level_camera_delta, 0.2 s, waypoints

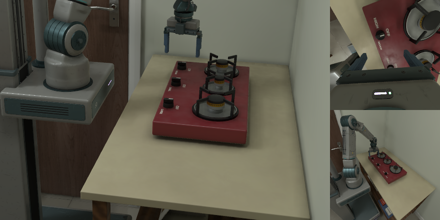R 85 657 1912, 1 100 0, 94 -1 -34, 108. Base. Camera 1627, 1 42 91, 100 -3 0

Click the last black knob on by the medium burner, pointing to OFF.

R499472454500511501502 B500500500
